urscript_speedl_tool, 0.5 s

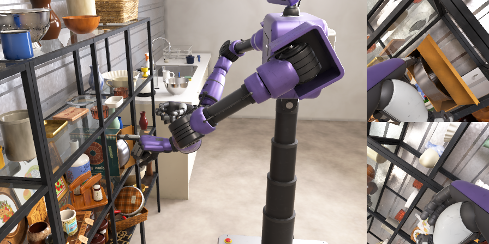R -105 680 1907, -28 -14 -95, -95 -10 30, 39, tips 26 49 217, 42 115 219, 11 115 219, -17 70 116, -38 68 104. L -293 903 1729, -64 77 -1, 77 64 5, 106, tips 59 -30 218, 47 -255 165, 9 -71 112, -17 -66 102, -39 -65 96. Camera 983, -1 36 93, 100 2 0

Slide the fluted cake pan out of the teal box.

speedl(in_tool([-0.028, 0.014, -0.008, -0.08, -0.02, 0.12]), a=5) # right
rq_move(195) # right
set_thumb([0.000, 0.000, 0.000]) # right
set_index([0.000, 0.000, 0.000]) # right
set_middle([0.000, 0.000, 0.000]) # right
set_ring([0.000, 0.000, 0.000]) # right
set_little([0.000, 0.000, 0.000]) # right
speedl(in_tool([-0.007, 0.030, -0.016, 0.00, 0.00, 0.00]), a=5) # left
rq_move(118) # left
set_thumb([0.000, 0.000, 0.000]) # left
set_index([0.003, 0.002, 0.002]) # left
set_middle([0.000, 0.000, 0.000]) # left
set_ring([0.000, 0.000, 0.000]) # left
set_little([0.000, 0.000, 0.000]) # left
